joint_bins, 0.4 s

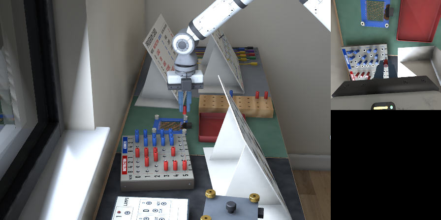R joints 19 42 92 0 46 68, 616 -191 159, 0 -1 -100, -100 -6 0, 12. Torso joints 512. Base. Camera 703 1344 880, -1 -90 -43, -100 2 0

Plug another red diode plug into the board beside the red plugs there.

95 123 142 128 118 166 0 128 128 128 128
